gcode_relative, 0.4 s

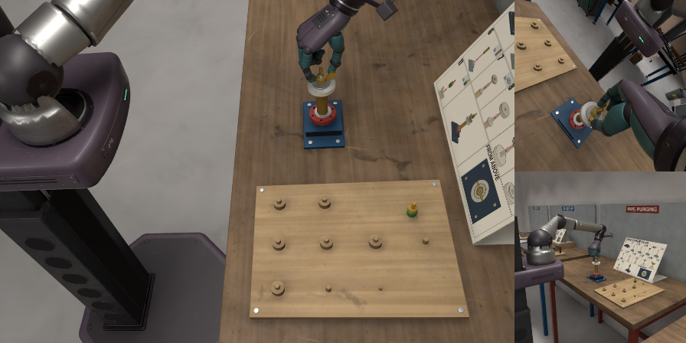R 529 184 1008, 1 -1 -100, -92 -39 0, 16, tips 15 25 124, 15 67 126, 7 43 74, -10 40 66, -21 39 60. Base. Camera 519 -558 1689, -13 59 -80, 99 5 -13

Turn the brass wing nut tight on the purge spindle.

G91 G1 X-0.7 Y0.1 Z14.6 A-0.1 B0.3 C4.2 S13.8
